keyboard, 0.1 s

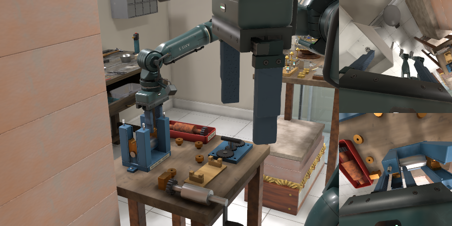R -67 466 1148, 1 100 0, -54 0 -84, 38. L 74 147 399, 0 100 0, -12 0 99, 110. Base. Camera 561, -2 35 94, 100 4 0

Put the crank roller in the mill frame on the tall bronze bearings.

R> r19
